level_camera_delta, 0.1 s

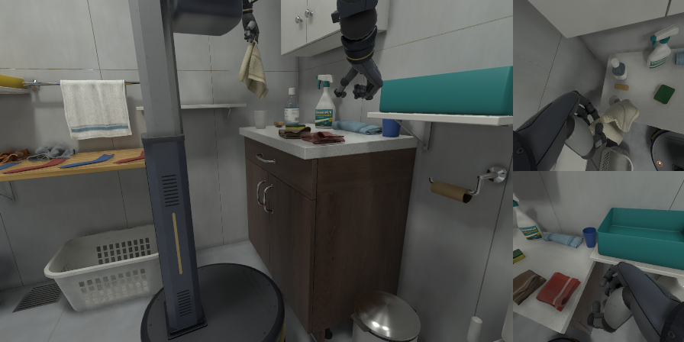R 256 -3 731, -26 80 54, 94 9 33, 18, tips 17 24 106, 17 70 108, 7 43 74, -10 41 66, -22 39 60. L -18 -283 1372, -17 93 -31, -43 -36 -83, 0, tips 18 -38 107, 19 -54 106, 6 -45 63, -10 -43 56, -22 -42 51. Base. Camera 1000, -1 26 97, 100 3 0

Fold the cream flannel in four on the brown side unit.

R500500500t500500500i500500500m500500499r500500500l500500500 L519503482499508499500t500490494i501508497m500500500r500500500l500500500
